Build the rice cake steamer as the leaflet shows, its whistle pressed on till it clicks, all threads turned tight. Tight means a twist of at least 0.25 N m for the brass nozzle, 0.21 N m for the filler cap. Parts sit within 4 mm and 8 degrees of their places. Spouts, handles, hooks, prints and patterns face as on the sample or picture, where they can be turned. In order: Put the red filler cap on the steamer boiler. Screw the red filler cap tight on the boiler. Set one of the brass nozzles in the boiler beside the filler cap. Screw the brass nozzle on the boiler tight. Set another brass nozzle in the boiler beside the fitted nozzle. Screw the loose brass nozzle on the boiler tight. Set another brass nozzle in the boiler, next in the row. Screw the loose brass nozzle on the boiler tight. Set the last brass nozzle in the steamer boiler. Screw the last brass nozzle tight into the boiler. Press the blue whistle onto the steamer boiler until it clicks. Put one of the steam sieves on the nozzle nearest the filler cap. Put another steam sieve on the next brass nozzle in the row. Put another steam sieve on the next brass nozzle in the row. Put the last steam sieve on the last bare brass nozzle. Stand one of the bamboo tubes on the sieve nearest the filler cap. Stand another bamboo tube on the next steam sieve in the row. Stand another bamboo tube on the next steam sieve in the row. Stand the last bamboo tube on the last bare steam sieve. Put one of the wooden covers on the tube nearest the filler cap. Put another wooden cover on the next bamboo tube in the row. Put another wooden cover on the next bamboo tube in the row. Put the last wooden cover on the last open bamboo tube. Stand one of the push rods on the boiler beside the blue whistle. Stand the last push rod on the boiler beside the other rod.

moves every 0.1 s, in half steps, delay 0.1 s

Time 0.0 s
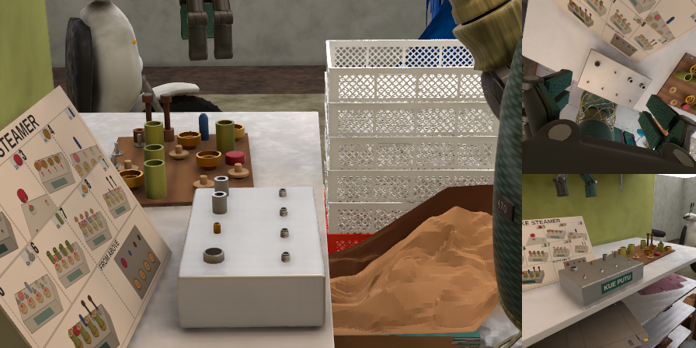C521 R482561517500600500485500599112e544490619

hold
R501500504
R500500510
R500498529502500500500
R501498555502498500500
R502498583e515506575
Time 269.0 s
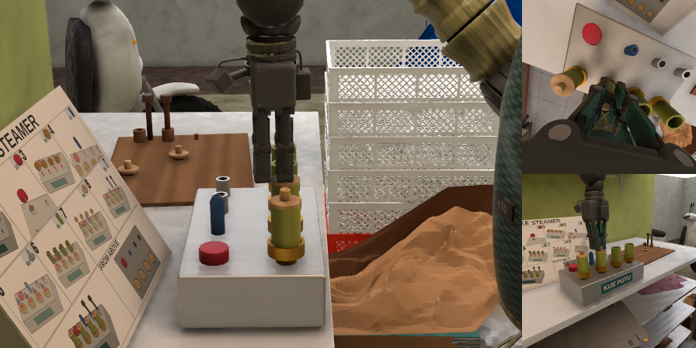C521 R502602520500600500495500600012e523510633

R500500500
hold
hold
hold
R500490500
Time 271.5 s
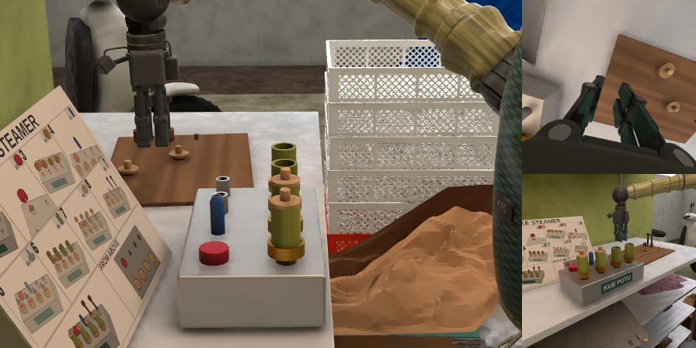C521 R450618604501600499495501600027e532544690

R434542601e505538527
R440536596e504532522
R444530587e501528516
R456522568e500518510
R471518547e499514506
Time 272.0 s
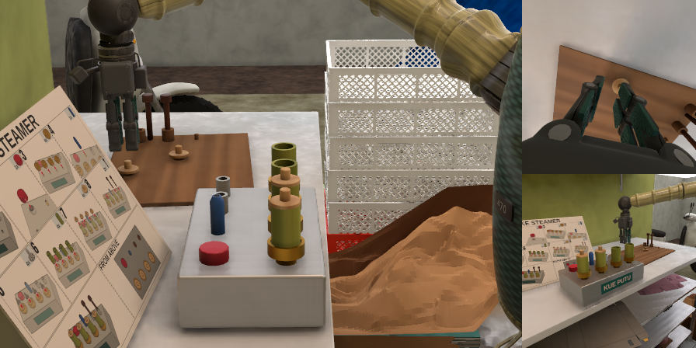C521 R434627629501600499495501600028e533553695

R486510521
R495504505
R500502498
hold
hold
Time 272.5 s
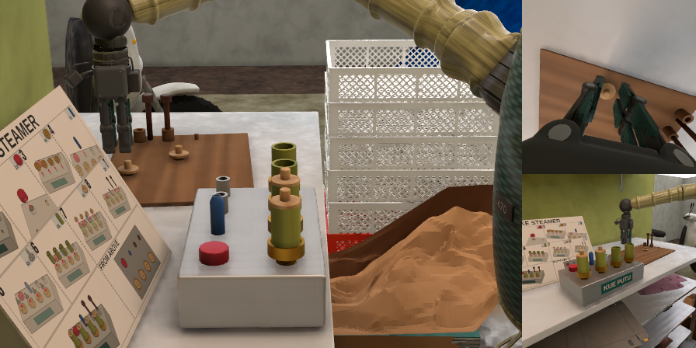C521 R432629632500600500495500600028e533554696

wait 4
R500498498
hold
R502498498
hold
hold
R500508498
R500518498
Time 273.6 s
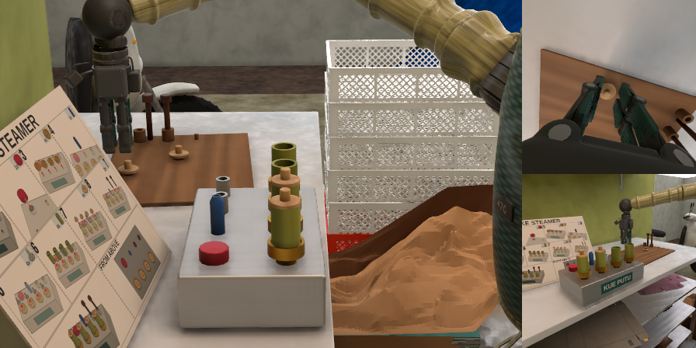C521 R432630631500600500495500600028e533554695

R500528500
R500532500
R502528500
R502522500
R500514500
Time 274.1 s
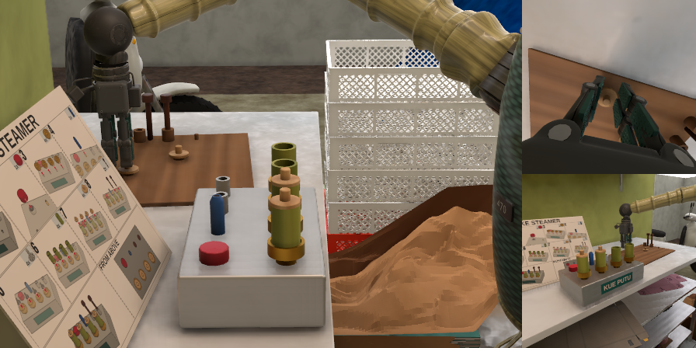C521 R432637632500600500495500600028e531556695

R500508498
hold
hold
R502498500500500500490
R502500500500500500482
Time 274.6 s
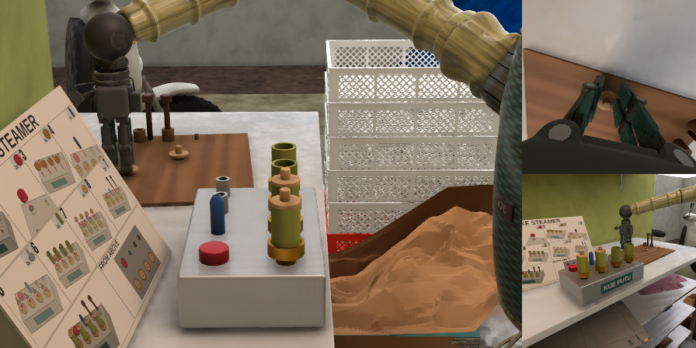C521 R432638632500600500495500600021e531556695

hold
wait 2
R500500498500500500497
R500500498500500500497e499508504
R500500500500500500505
hold
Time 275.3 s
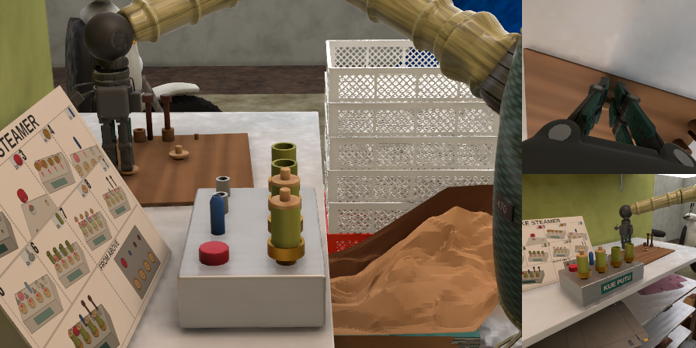C521 R432638631500600500495500600012e531557696

hold
hold
R502498498
R502494498
R502486498
R503476493
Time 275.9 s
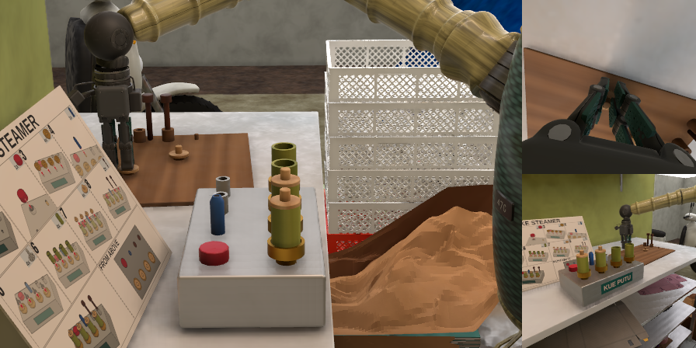C521 R433637632500600500495500600012e531556696

R513462481
R527446462
R547430438e513468493
R563420418e512462489
R571414406e511454484
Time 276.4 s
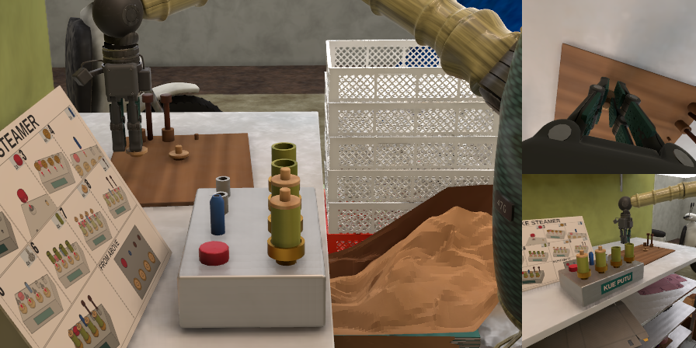C521 R442622619500600500495500600012e534549694

R574408402e509448476
R575410397e506446470
R575416397e506444466
R576430399e502444461
R576444399e500450459
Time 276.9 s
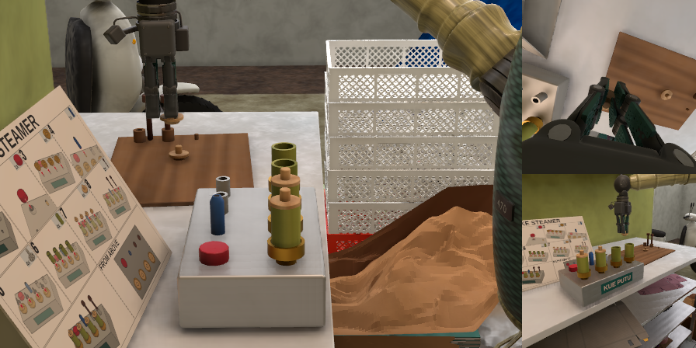C521 R462600592500600500495500600012e536534686

R576458399e495454456
R576472399e493456453
R576486399e489456447
R575494397e486458442
R575500397e485460438
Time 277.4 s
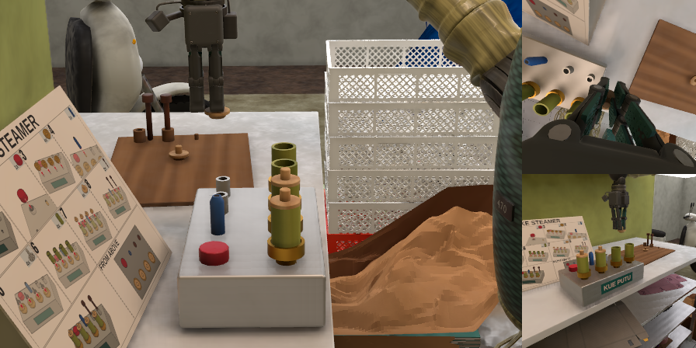C521 R482593565500600501495499600012e534521672

R576502399e485462434
R573504404e486462431
R567506409e486466431
R553508428e489476443
R537508450e492486461
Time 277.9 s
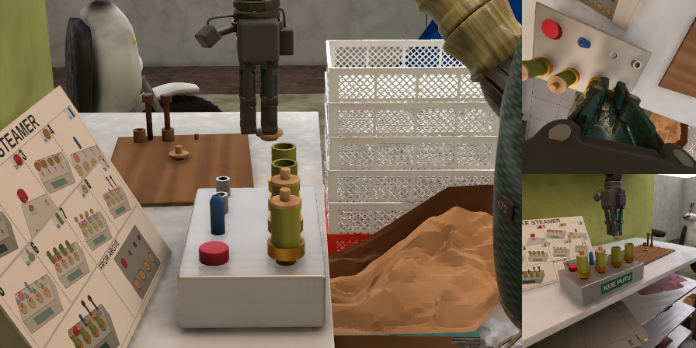C521 R500594541500600501495499600012e531511654

R517508474e494494479
R506506491e495500493
Re498502500
R500502500
hold
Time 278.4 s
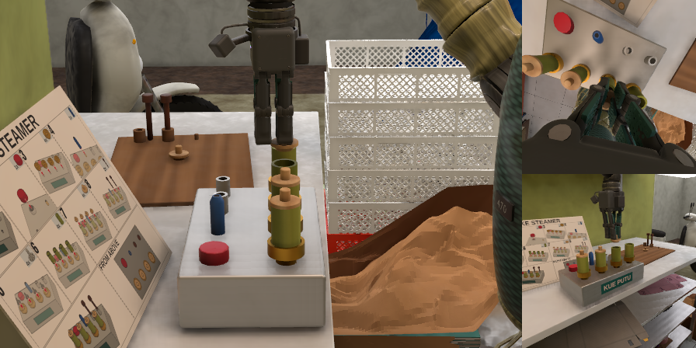C521 R503595538500600500495500600012e531511652

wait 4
R500502500
hold
R500500500
hold
hold
R500510500
R502520500
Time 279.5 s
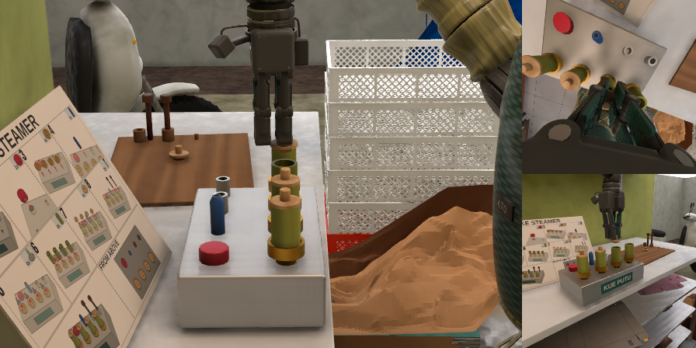C521 R503596538500600500495500600012e530511652

R502522500
R500518500
R500512500e492506500
R500508500e494506499
R500508500e498502498
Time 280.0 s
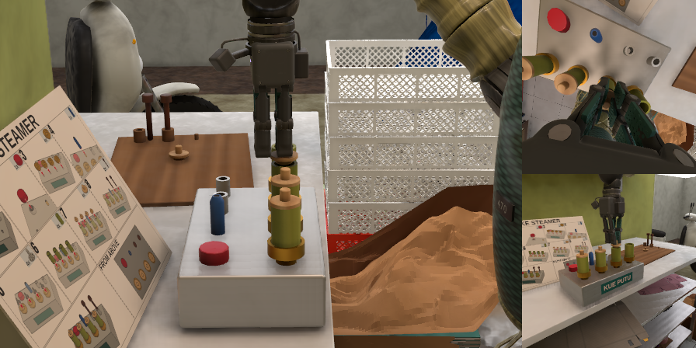C521 R503600538500600500495500600012e529512651

R502506500e498502498
R502506498e498502498
Re498502498
R500502500
hold
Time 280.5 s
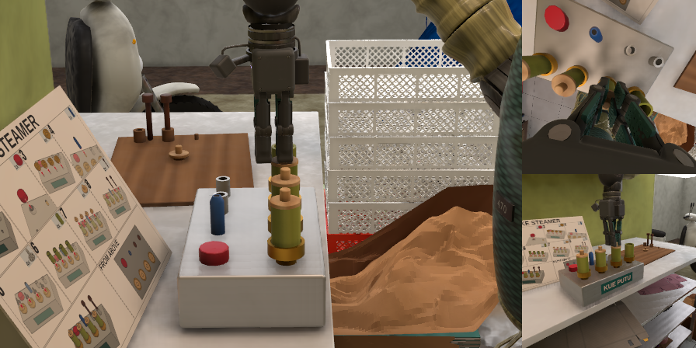C521 R503602538500600500495500600012e528513651

hold
hold
R500500498500500502515
hold
hold
hold
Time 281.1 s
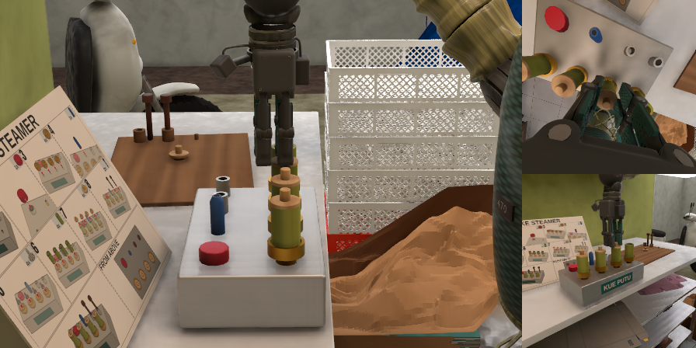C521 R503602538500600500495500600028e528512651

hold
hold
R500490500
R500478502
R499466506
R493462516e512500520
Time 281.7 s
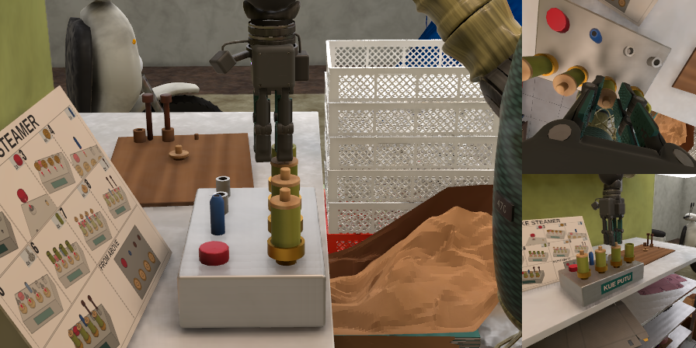C521 R503599538499600500495500600028e530511652

R482474542e513514542
R469492569e515526564
R460502594e520536580
R456504607e524544589
R453508613e528550590
